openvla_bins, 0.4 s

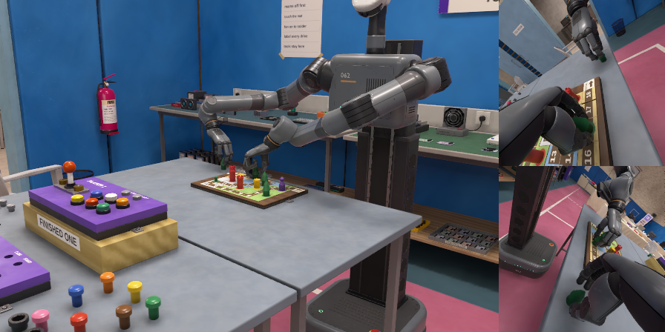R -109 -28 1986, 1 97 24, 54 19 -82, 34, tips 17 21 124, 26 72 125, 6 72 124, -13 40 66. L 25 32 1785, -4 97 25, 94 12 -31, 16, tips 17 -29 123, 25 -65 125, 6 -59 124, -14 -43 56. Base. Camera 511, 0 -97 -25

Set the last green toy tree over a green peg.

128 143 131 128 128 128 56 128 134 128 128 122 128 128 122 128 128 128 128 128 128 128 128 128 128 78 128 133 128 129 124 128 128 120 128 128 129 132 128 128 128
